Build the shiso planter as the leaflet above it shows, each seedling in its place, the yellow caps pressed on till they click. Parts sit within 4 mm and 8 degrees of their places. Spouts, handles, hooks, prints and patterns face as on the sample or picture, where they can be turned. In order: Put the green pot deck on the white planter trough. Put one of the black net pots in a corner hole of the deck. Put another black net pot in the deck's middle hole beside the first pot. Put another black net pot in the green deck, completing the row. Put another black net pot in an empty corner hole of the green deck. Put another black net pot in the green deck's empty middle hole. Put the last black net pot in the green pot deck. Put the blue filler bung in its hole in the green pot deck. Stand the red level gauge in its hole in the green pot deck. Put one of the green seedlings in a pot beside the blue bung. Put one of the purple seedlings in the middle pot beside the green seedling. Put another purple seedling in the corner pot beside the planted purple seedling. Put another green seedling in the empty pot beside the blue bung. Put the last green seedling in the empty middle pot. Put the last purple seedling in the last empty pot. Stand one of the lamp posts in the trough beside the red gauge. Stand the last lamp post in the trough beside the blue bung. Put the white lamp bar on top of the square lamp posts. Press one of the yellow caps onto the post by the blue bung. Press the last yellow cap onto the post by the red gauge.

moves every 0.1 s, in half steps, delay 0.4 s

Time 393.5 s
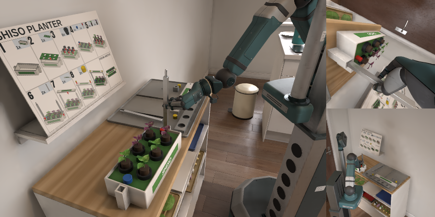C531 R498600426411530535465505406004t515532625i516559626m507544565e609512452

R502484501
R502482501
R500486500
R500490500
hold
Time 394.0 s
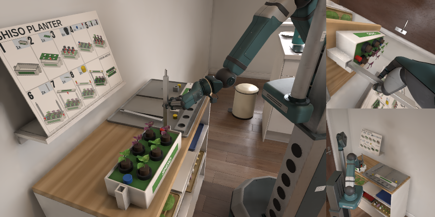C531 R498598426411530535465505406004t515532625i516559626m507544565e610512452

hold
hold
R497504501
R496510501
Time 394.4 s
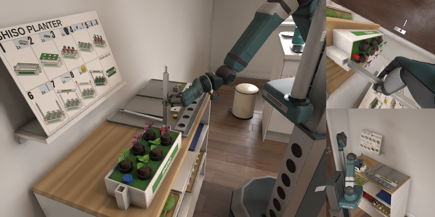C531 R498596426411530535465505406004t515532625i516559626m507544565e611510453

R496510501
R498508499
R500512500
R502516501
R502512501
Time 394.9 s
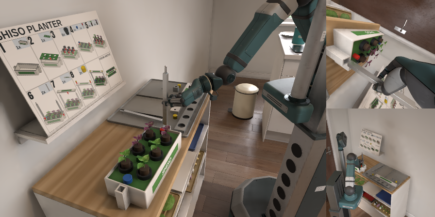C531 R498596426411530535465505407004t515532625i516559626m507544565e611511453

R502510501t503507498
R500510500
hold
hold
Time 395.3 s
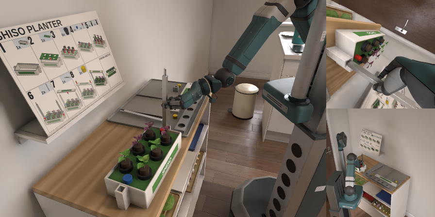C531 R497599426411529535465505407004t514533625i516559626m507544565e609512452

hold
R502500501
R502494501
R500486500
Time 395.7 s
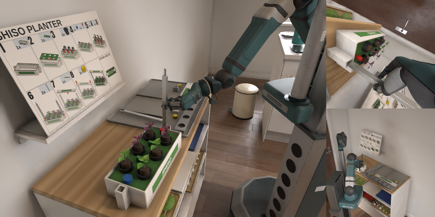C531 R497599426411529535465505407004t514532624i516559626m507544565e608513452

R500482500
R500484500
R500490500
hold
hold
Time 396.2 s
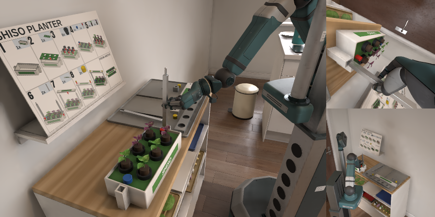C531 R497598426411530535465505407004t516532625i516559626m507544565e609512452

hold
R502502501503500499500
R503504499506498496500
R501506498506498494500
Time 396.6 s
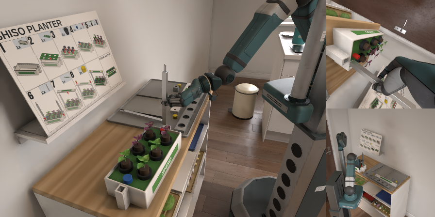C531 R497596426411530535465505407004t516532625i516559626m507544565e611511453

R500506500506498494500
R500506500
R500502500501500498500
R502500501501500498500
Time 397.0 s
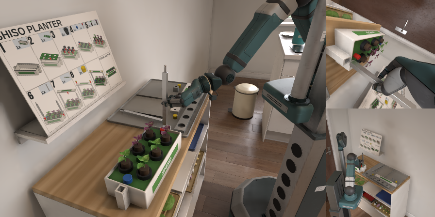C531 R497597426411530535465508406004t516532625i516559626m507544565e611511453

hold
hold
R500500500
hold
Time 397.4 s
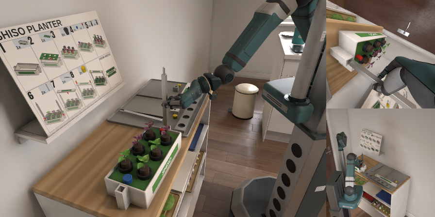C531 R497598426412532535466512407004t516532625i516559626m507544565e611511453

hold
R500502500
R500506500
R500508500t499507498
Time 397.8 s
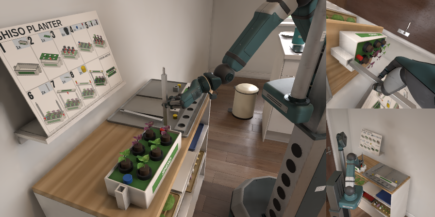C531 R497598426412532536467512407004t516532625i516559626m507544565e611511453

R500510500
R500510500
R500510500
R500508500
R502504501
